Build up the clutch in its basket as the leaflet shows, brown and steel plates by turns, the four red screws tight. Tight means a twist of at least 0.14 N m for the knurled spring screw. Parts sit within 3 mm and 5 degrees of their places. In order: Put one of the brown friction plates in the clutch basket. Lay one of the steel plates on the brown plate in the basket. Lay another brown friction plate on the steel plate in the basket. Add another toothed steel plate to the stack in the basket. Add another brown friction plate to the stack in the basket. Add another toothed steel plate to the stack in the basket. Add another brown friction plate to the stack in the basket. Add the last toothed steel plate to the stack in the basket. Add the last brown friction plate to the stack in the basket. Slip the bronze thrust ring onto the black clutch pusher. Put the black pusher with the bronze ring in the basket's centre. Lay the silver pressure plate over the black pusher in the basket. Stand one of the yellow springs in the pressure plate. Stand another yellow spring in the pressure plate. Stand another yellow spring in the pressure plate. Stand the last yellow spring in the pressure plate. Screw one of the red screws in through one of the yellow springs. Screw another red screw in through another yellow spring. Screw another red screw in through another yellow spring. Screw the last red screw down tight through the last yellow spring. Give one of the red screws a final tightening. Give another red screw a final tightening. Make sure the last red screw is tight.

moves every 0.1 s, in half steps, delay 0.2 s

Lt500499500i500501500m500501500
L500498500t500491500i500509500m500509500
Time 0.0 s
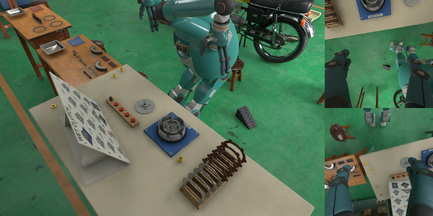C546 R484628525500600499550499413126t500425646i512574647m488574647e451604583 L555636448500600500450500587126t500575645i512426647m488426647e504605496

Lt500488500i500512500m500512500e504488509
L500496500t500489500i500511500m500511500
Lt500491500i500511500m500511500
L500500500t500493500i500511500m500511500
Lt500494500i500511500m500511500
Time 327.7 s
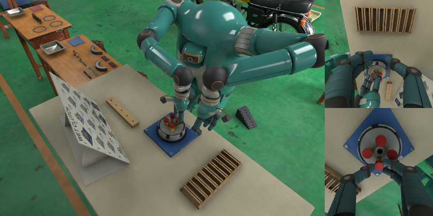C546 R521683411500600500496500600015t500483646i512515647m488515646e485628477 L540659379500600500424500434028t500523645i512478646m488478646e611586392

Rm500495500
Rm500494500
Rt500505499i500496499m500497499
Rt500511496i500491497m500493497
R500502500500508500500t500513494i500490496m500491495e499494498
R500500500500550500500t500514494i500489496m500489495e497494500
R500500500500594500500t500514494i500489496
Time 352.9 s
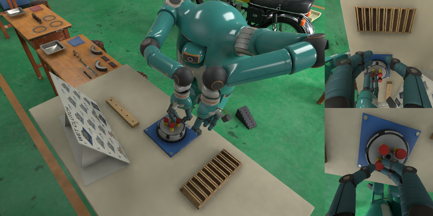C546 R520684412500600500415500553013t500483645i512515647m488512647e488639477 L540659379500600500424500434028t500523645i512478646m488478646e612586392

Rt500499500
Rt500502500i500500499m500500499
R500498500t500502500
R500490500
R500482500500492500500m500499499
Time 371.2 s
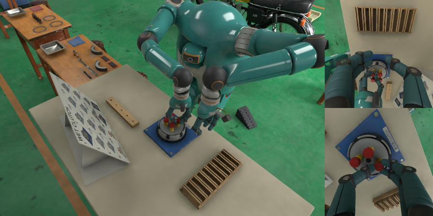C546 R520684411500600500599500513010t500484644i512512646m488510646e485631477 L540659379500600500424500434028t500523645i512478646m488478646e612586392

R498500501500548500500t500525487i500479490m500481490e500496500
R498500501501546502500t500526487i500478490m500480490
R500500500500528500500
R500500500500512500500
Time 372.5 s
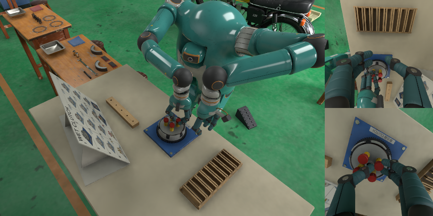C546 R520684411500600500595500467014t500481644i512514646m488511646e485631477 L540659379500600500424500434028t500523645i512478646m488478646e611586392

R500500500500470500500
R500500500500444500500t500501500
R500500500500432500500t500503500
R500498500500434500500m500500499
R500498500500458500500i500499499
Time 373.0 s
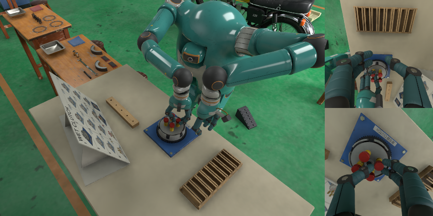C546 R520684411500600500599500488016t500481644i512516646m488512646e485631477 L540659379500600500424500434028t500523645i512478646m488478646e612586392

Rt500502499
Rt500502499i500498499
hold
Rt500502499
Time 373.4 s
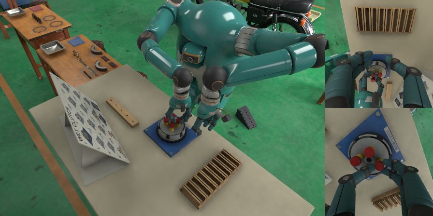C546 R520684411500600500598500519014t500483645i512516646m488512645e485630477 L540659379500600500424500434028t500523645i512478646m488478646e612586392

Ri500497500
Rt500502500i500498500
R501500502t500509497i500492497m500494498
Rt500517493i500487494m500488495
R501500502t500519491i500485494m500486494
Rt500521489i500484493m500485493
Rt500523487i500482492m500484492
Rt500525486i500480491m500483491
Rm500482492
Rt500525487
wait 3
R502498503500504500500
R502498503500520500500
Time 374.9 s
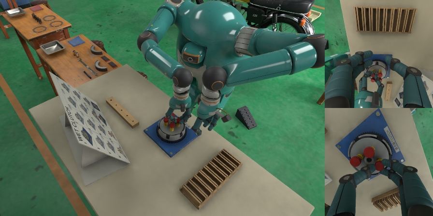C546 R520684411500600500598500519009t500485644i512514645m488509645e485631477 L540659379500600500424500434028t500523645i512478646m488478646e612586392

R502498503500536500500
R502498503500546500500
R502500503500548500500
R502500503500548500500e499498498
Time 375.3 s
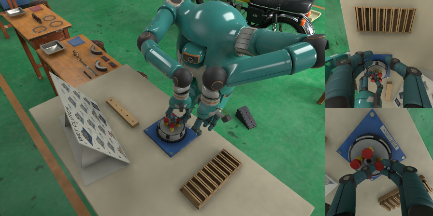C546 R520684411500600500600500502009t500485644i512513645m488509645e485631477 L540659379500600501424500434028t500523645i512478646m488478646e612586392

R501500502500546500500
R503500500500532500500
Rt500526486i500483492m500480490
hold
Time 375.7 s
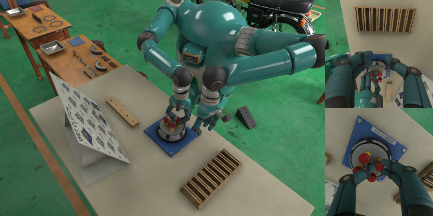C546 R520684411500600500595500470009t500485644i512512645m488511645e485631477 L540659379500600500424500434028t500523645i512478646m488478646e611586392

hold
Rt500514495i500491497m500490496
Rt500500501i500499500m500499500
Rt500499500i500501500m500501500
Rt500499499i500502500m500501500
hold
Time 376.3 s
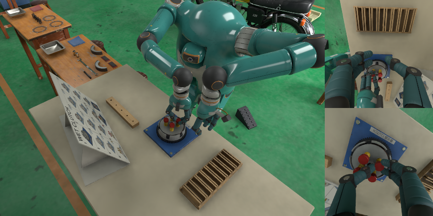C546 R520684411500600500595500468011t500484645i512512645m488511646e485631477 L540659379500600500424500434028t500523645i512478646m488478646e612586392

Rm500501500
R500500500500484500500
R500500500500456500500
R500498500500438500500
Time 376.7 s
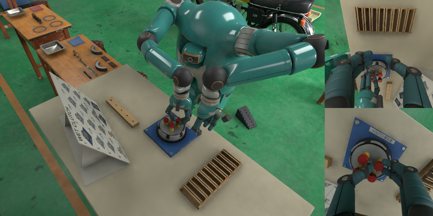C546 R520684411500600500595500468015t500481644i512514646m488513646e485631477 L540659379500600500424500434028t500523645i512478646m488478646e612586392

R500498500500430500500t500502499
R500498500500444500500
R500500500t500503499
R500500500500494500500m500499499
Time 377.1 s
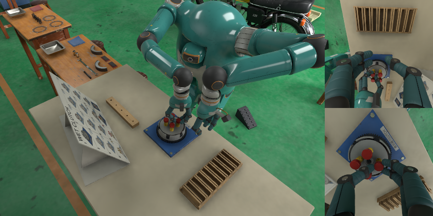C546 R520684411500600500599500513015t500482644i512515646m488513646e485631477 L540659379500600500424500434028t500523645i512478646m488478646e612586392

Ri500499499
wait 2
Rt500507499i500495499m500495499
R502500499t500517493i500486495m500487495
Rt500526487i500480492m500480491
hold
R502500499500510500500t500525487i500481492m500480491
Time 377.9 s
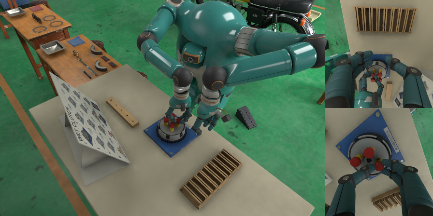C546 R520684411500600500598500519011t500484644i512513645m488512645e485631477 L540659379500600500424500434028t500523645i512478646m488478646e612586392

R502500499500528500500
R502500499500542500500
R500500500500548500500t500525486i500481491m500482491e500496500
R500500500500550500500
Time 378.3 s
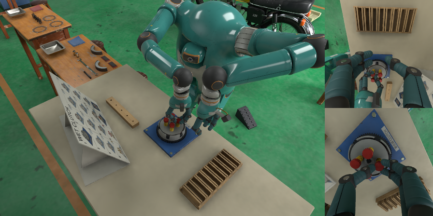C546 R520684411500600500600500506009t500485644i512512645m488510645e485631477 L540659379500600500424500434028t500523645i512478646m488478646e612586392

R502500499500550500500
R502500499500540500500
Ri500484492m500480490
hold
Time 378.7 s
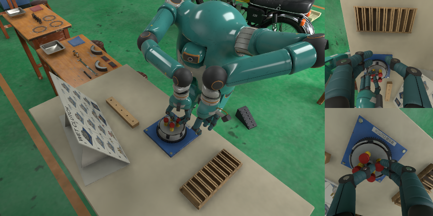C546 R520684412500600500596500473009t500485644i512510645m488511645e485631477 L540659379500600500424500434028t500523645i512478646m488478646e612586392

hold
Rt500514494i500492497m500489496
Rt500501500i500499500m500499500
R500490497t500499500i500502500m500501500
R499474496t500499500m500501500
R498468497500530500500
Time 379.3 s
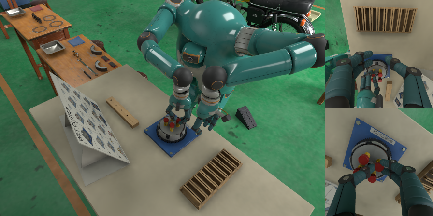C546 R520684412500600500595500469010t500484644i512510645m488512645e485631477 L540659379500600500424500434028t500523645i512478646m488478646e612586392

R493480500500574500500i500502500m500502500
R487494502498606501500t500500501i500505501m500504501
R481498502498618501500t500499501m500504501e488502504
R477498502500618500500i500504501e486500505
